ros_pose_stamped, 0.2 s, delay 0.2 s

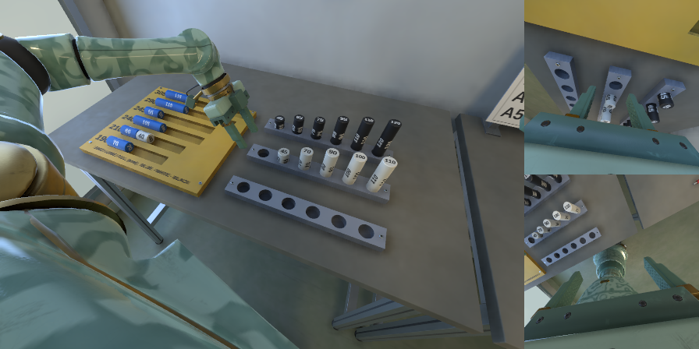R 399 -100 354, 0 0 -100, 0 -100 0, 110. L 462 339 79, 12 -47 -87, 97 25 0, 56. Base. Head 38 52. Camera 146 46 465, 49 38 -79, 61 -79 0
right_pose: {position: {x: 0.3992, y: -0.1000, z: 0.3543}, orientation: {x: 1.000, y: 0.000, z: -0.001, w: 0.000}}
right_gripper: {position: 0.1100}
left_pose: {position: {x: 0.4617, y: 0.3392, z: 0.0789}, orientation: {x: 0.592, y: 0.765, z: -0.154, w: 0.199}}
left_gripper: {position: 0.0557}
base: {forward: 0.0000, left: 0.0000, turn_left: 0.000}
head: {pan: 0.661, tilt: 0.906}

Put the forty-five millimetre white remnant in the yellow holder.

right_pose: {position: {x: 0.3990, y: -0.1000, z: 0.3544}, orientation: {x: 1.000, y: 0.000, z: 0.000, w: 0.000}}
left_pose: {position: {x: 0.4865, y: 0.2860, z: 0.0662}, orientation: {x: 0.569, y: 0.736, z: -0.222, w: 0.293}}
base: {forward: 0.0002, left: 0.0002, turn_left: 0.000}
head: {pan: 0.660, tilt: 0.906}
